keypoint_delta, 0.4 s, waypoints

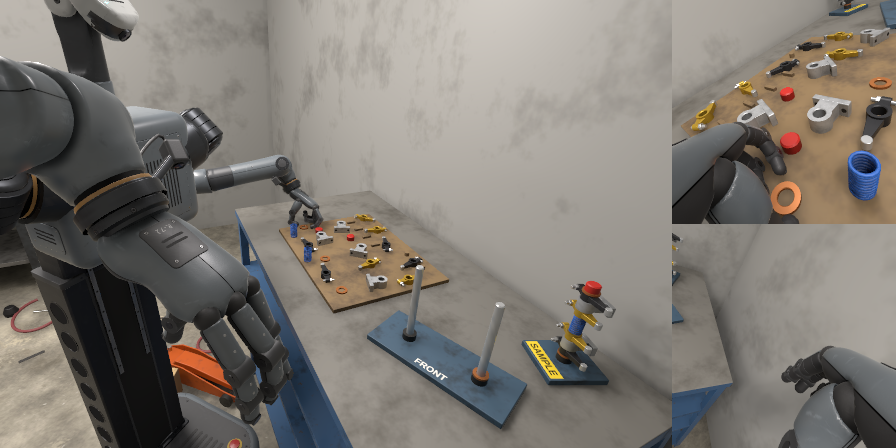R -96 255 248, 0 100 0, 90 0 -44, 96, tips 17 -13 122, 29 106 123, 6 107 125, -18 107 121. L -90 576 1132, -9 95 -31, -99 -6 8, 24, tips 18 -18 108, 26 -74 108, 6 -44 75, -13 -41 66. Base. Camera 586, 1 44 90, 100 -3 0

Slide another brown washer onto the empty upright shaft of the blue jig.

R500500501 L500502500507500500490499501t500495500i500507501m500500500r500500499
